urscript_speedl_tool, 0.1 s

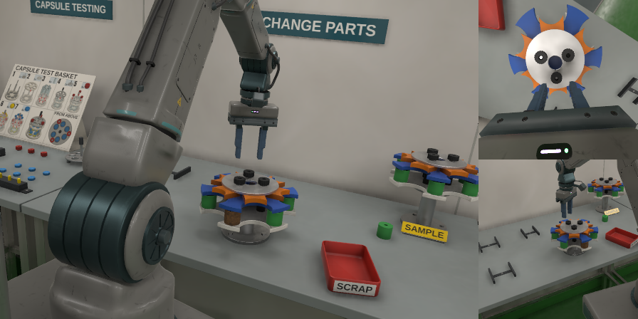R 47 281 943, -1 100 0, -99 -1 -13, 42. Base. Camera 476, 3 30 95, 100 -8 0

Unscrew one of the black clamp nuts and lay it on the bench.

speedl(in_tool([0.013, -0.017, 0.101, 0.00, 0.00, 0.00]), a=5)
rq_move(157)
set_base([0.000, 0.000, 0.00])
